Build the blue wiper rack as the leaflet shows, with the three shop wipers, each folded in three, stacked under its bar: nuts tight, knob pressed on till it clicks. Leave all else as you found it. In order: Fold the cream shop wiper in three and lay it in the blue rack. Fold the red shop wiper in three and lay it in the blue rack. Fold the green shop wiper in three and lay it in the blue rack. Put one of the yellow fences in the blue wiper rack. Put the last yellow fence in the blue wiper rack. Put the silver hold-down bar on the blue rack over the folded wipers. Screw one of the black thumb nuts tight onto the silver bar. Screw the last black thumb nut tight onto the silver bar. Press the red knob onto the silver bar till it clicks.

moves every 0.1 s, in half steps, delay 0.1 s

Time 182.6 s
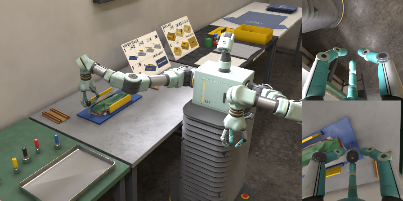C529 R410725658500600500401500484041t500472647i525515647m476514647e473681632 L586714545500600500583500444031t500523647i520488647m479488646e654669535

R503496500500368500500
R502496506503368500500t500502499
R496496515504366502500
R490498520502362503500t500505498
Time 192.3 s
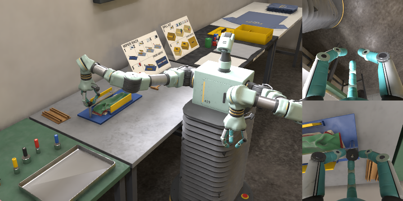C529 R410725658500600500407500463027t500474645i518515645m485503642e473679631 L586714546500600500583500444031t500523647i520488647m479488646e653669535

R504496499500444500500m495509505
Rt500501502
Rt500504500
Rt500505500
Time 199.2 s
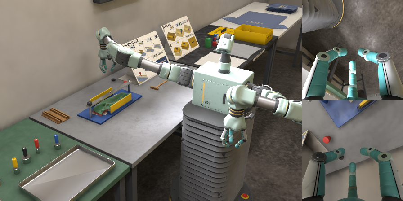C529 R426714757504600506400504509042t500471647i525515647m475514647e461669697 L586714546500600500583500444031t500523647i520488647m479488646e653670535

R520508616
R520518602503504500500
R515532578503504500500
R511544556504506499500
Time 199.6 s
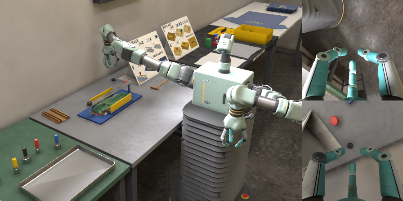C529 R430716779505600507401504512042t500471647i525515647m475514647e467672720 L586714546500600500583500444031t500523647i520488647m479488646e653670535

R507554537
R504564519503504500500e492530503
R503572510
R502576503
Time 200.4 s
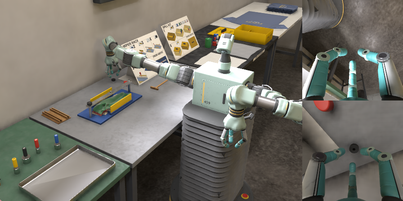C529 R431738787506599508401504515042t500471647i525515647m475514647e467683725 L585714546500600500583500444031t500523647i520488647m479488646e653670535

hold
hold
R503514498501508502500
R503530498501516502500
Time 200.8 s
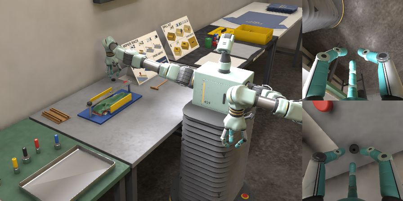C529 R431739788506599508401504516042t500471647i525515647m475514647e467683725 L586714546500600500583500444031t500523647i520488647m479488646e653670535

R503536498501516502500
R503530500
R503522500500504500500
R503516500
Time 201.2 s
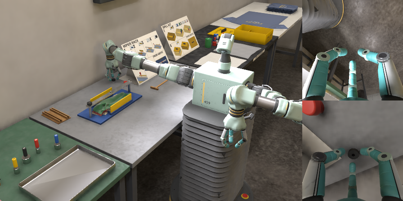C529 R431745787506599509403504524042t500471647i525515647m475514647e466685724 L586714546500600500583500444031t500523647i520488647m479488646e653670535

R503510500
hold
hold
Rt500505500i497498500m504498500
Ri496498500
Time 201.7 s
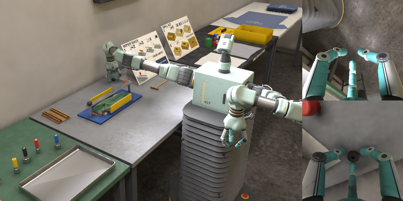C529 R431747787506599509403504525041t500471647i525515646m475514647e466686724 L586714546500600500583500444031t500523647i520488647m479488646e653670535

Rt500506500m504498500
Rt500505500i496497500m504498500
Ri496497500m504498500
hold
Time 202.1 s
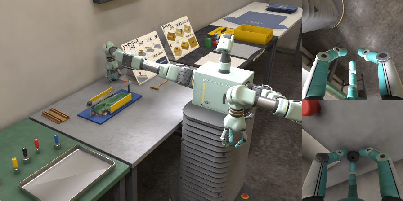C529 R431747787506599508403504525032t500478647i522513646m479512647e466686724 L586714546500600500583500444031t500523647i520488647m479488646e653670535

Rt500503499i497498499m503498499
R503498500t500507497i493496497m508496497
Rt500509497i491495496m509494496
Rt500507497m508495496
Rt500505498i493496497m506496497
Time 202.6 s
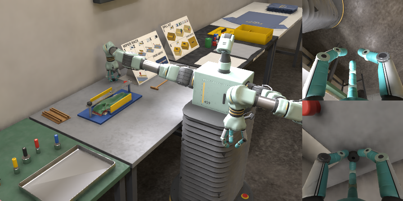C529 R431747787506599509403504525024t500481646i519511646m483510646e466686724 L586714546500600500583500444031t500523647i520488647m479488646e653670535

Rt500504498i495497498m505497497
Rt500503499i496498498m504497498
hold
R502494499t500503499i497498499m504498499
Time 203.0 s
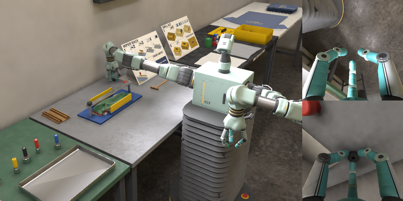C529 R431747787506599509403504525024t500481646i519511646m482510646e466686724 L586714546500600500583500444031t500523647i520488647m479488646e653670535

R503480493
R502462489
R501450482
R503448480
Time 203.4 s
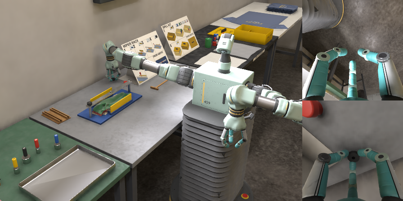C529 R431745786506599509403504525025t500481646i519511646m482511646e466684723 L586714546500600500583500444031t500523647i520488647m479488646e653670535

R506450474t500502499i496499499m503498499
R509452469
R511452460
R515452452500492500500m503498498
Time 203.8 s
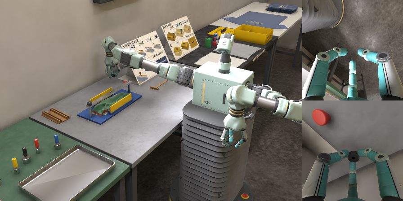C529 R431736782506599509403504525025t500481646i519511646m482511646e464679717 L586714546500600500583500444031t500523647i520488647m479488646e653670535

R517452445500458500500e492440424
R519454441500420500500e501422420
R521454440499394498500e512412425
R522454442500386497500t500504499i496497498m505497498e522408432
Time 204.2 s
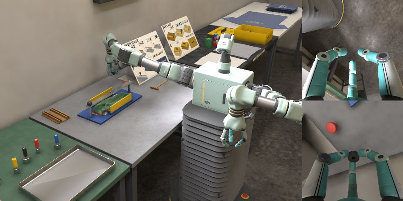C529 R433728772503599510400503502025t500481646i519511646m482511646e462669704 L586714546500600500583500444031t500523647i520488647m479488646e653670535

R522454442502384499500t500505498i495496497m506497497
R520454443500382500500i494496497m507496497
R522458445500382500500m506497498
R524460448499384498500e560408484
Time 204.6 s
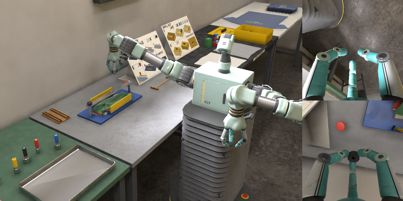C529 R437720761496599510424503435024t500481646i519511646m482511646e468651693 L586714546500600500583500444031t500523647i520488647m479488646e653670535

R525468452502384499500t500505498i493497497m507496497e566412496
R527474458500384500500m507496497e567422508
R530482466500384500500e553442508
R532488469499384498500e530466498
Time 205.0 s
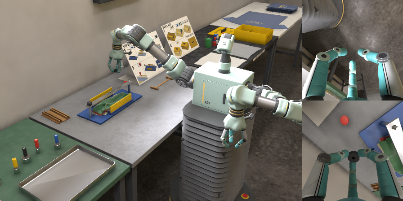C529 R441714752490599505489504401024t500482646i518511646m482511646e480635691 L586714546500600500583500444031t500523647i520488647m479488646e653670535

R533494474502384499500i495497498m506497498e512486486
R533498474500384500500e507492485
R534498475500384500500e505496486
R534496475500382500500e506492491
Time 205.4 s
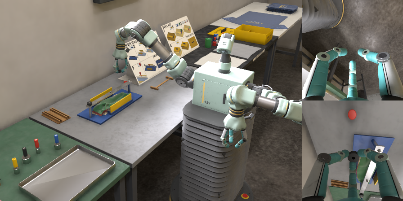C529 R446713746490599498558504419024t500482646i519511646m482511646e484630691 L586714546500600500583500444031t500523647i520488647m479488646e653670535

R535498477500382500500t500504499e506492491
R532496476500382500500t500503499m505497498e505494489
R534498475499384498500e505496486
R534498475500384500500i496498498m504498498e507494483
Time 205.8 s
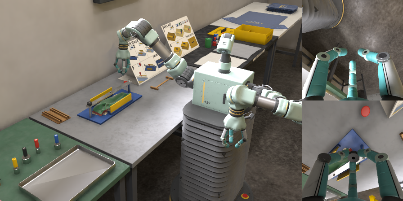C529 R452713742494599491598504480024t500481646i519511646m482511646e486628689 L586714546500600500583500444031t500523647i520488647m479488646e653670535

R534498475500382500500t500503499i497498499e511490485
R534498475500382500500t500502499i497499499m503499499e510488480
R534498475500382500500e520482483
R532498476499390498500i496498499e530474493
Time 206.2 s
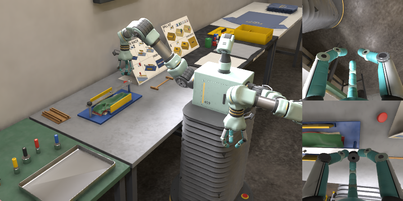C529 R458713737502599490586504551025t500481646i519511646m482511646e488627687 L586714546500600500583500444031t500523647i520488647m479488646e653670535

R523498484497424500500m504498499e528478502
Rt500503499m505497498e516488501
R503496500500492500500i496498498
Rt500502499i497498499m503498499
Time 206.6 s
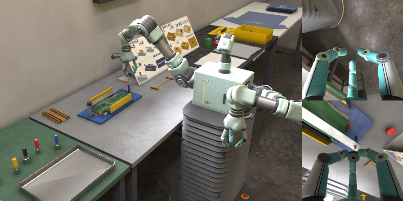C529 R462714734507599492549504587025t500481646i519511646m482511646e492623686 L586714546500600500583500444031t500523647i520488647m479488646e653670535

hold
R503500500500500500500i498499499m503499499
R502512503502500499500i497499499
R501524502502500496500
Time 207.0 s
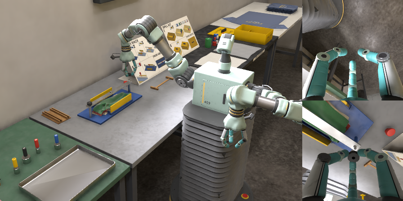C529 R462713734507599492549504587025t500481646i519511646m482511646e492623686 L586714546500600500583500444031t500523647i520488647m479488646e653670535

R500530503504500495500i496498498m503498498
R500526503504500495500
R500516503
R501508502m504498499
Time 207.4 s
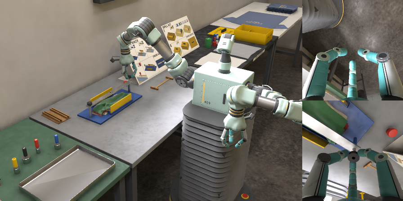C529 R462719734510599494549501587025t500481646i519511646m482511646e488626686 L586714546500600500583500444031t500523647i520488647m479488646e653670535

R501508502t500504498i495498498m505497498
R503512500i495497498m506497498
R503510500
Ri494497498
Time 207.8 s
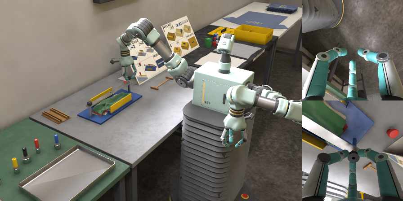C529 R462720734510599494549500587025t500481646i519511646m482511646e487627686 L586714546500600500583500444031t500523647i520488647m479488646e653670535

Rt500504499
Rm506497498
hold
hold
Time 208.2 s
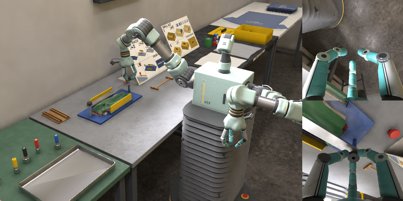C529 R462722734510599494549500587024t500481646i519511646m482511646e487627686 L586714546500600500583500444031t500523647i520488647m479488646e653670535

R503500500t500503499i496498498m505498498
R503504500t500502499m504498498
R503508500i497499499m503499499
R501508502500508500500
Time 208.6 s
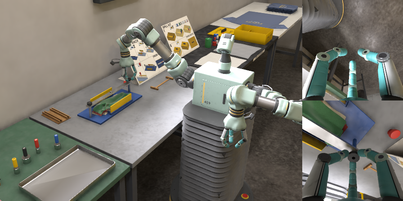C529 R462722734510599494549500587025t500481646i519511646m482511646e487627687 L586714546500600500583500444031t500523647i520488647m479488646e653670535

R501504502500548500500
R502502503500592500500i496498498m505497498
R502502503500622500500t500503499i494497498m506496497
R504500505500632500500t500504498i492497497m506495497
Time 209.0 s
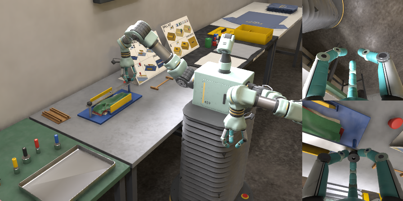C529 R462723734508599491576500565025t500481646i519511646m483512646e484630685 L586714546500600500583500444031t500523647i520488647m479488646e653670535

R505500504500634500500t500505498i491497497m507495497
R505500504500636500500t500506498i490498497m507494497
R507500503498636501500i490497496m509494496
R506500501498636501500t500507497i490498496
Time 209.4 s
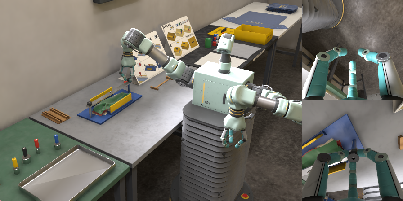C529 R462723735499599489599500486024t500481646i519510645m483511646e477638679 L586714546500600500583500444031t500523647i520488647m479488646e653670535

R506500501498636501500m508495496
R506500501500636500500t500506498i492499498m507495497e454586454
R506500498500634500500
R506500498500634500500
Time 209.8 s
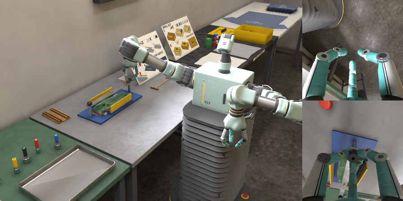C529 R462723735490599494555500417024t500481646i518510645m483510646e469650672 L586714546500600500583500444031t500523647i520488647m479488646e653670535

R505500496498634501500m507496497
R505500496498636501500t500506498i494500498
R503500498498636501500t500505498i495500498m506497497
R503500498498636501500t500504498i496501499m505498498
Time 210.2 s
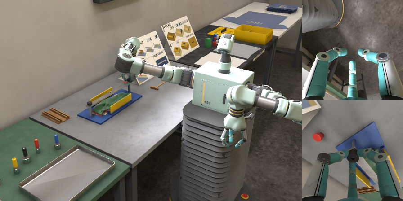C529 R462723735489599504474501403024t500481646i518510645m482510646e462667665 L586714546500600500583500444031t500523647i520488647m479488646e653670535

R502500496498636501500m504498498
R502500496498636501500m505497498
R500500497498634501500t500505498i494499498m508496497
R500500497498634501500t500506498i493498498m510494496
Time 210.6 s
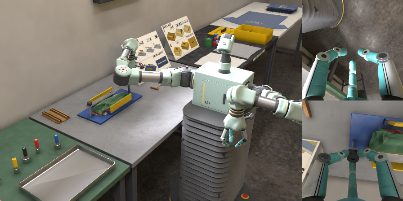C529 R463723735494599510416500446025t500481646i518511645m481511646e459684663 L586714546500600500583500444031t500523647i520488647m479488646e653670535

R499500498498634501500i492498497m511494495
R499500498498636501500
R497500500500634500500i493498498m509495496
R497500500500632500500t500504498i495499498m508495497
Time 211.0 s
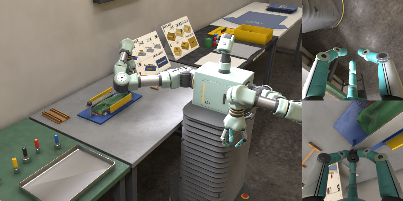C529 R463723734504599511407500537024t500482646i517511645m482511646e457696666 L586714546500600500583500444031t500523647i520488647m479488646e653670535

R498500501500628500500m507495497e497506517
R498500501498626501500t500503499i496499499m506496498e499480508 Le497500500
R500500500498592501500t500501500i498500500m502498499e499470498
R501498502t500499500i500500501m499500500
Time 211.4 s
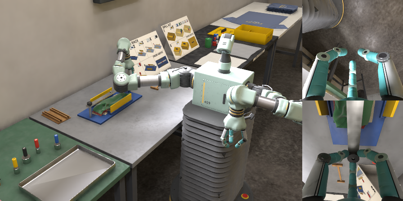C529 R462724734511599505462500592024t500482646i518511645m482511646e457698670 L586714546500600500583500444031t500523647i520488647m479488646e653670535

R501498502500514500500t500498500i501501500m498501500
Rt500497500i502502500m497501500
Rt500496500i503503500m496502500
R503498500t500493500i506504500m495502500
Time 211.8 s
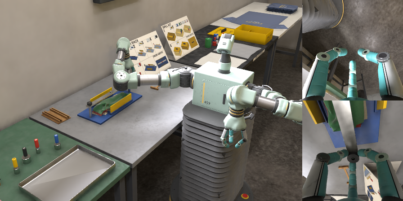C529 R462724734512599503473500596029t500479646i520512646m479512646e457696670 L586714546500600500583500444031t500523647i520488647m479488646e653670535

Rt500494500i504502500m497502500
Rt500495500
R502498499500498500500
R502498499500462503500e504482478
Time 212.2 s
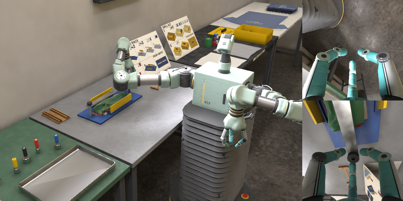C529 R462724734512599503473500596040t500472646i524514646m476514646e457696670 L586714546500600500583500444031t500523647i520488647m479488646e653670535

R504498499498418504500
R506496501496382505500
R507496503496370505500
R504496502494368505500e513428473
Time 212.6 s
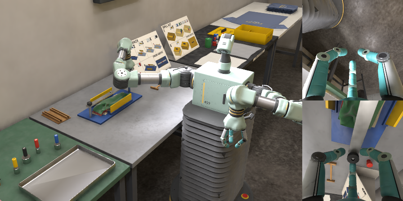C529 R462724734507600506428500570040t500472646i524514646m476514646e458691666 L586714546500600500583500444031t500523647i520488647m479488646e653670535

R502496503492368503500
R502496503491368501500
R502498503492368499500
R501498502493368497500
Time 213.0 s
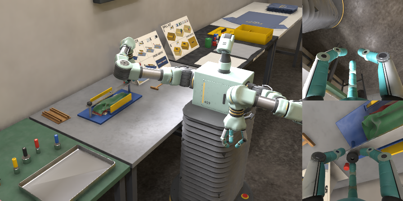C529 R462724734500600503400500493040t500472646i524514646m476514646e460676664 L586714546500600500583500444031t500523647i520488647m479488646e653670535

R501496502496368498500
R501496502497368500500
R501496502499368498500
R503498500500368500500
